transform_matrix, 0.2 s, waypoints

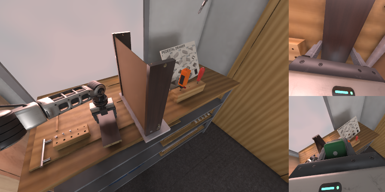R 416 -220 670, 87 0 -49, 0 -100 0, 42. L 529 164 34, 0 0 -100, 31 -95 0, 87. Base. Camera 124 -9 541, 75 -8 -66, -10 -99 0
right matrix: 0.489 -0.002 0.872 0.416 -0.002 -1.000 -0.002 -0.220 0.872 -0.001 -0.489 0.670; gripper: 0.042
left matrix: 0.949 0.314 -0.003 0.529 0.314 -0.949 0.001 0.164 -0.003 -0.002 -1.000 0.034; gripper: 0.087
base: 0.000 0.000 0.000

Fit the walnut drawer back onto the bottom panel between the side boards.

right matrix: 0.487 -0.002 0.873 0.415 -0.002 -1.000 -0.002 -0.220 0.873 -0.001 -0.487 0.671; gripper: 0.032
left matrix: 0.949 0.315 -0.002 0.529 0.315 -0.949 -0.001 0.165 -0.002 0.000 -1.000 0.060; gripper: 0.066
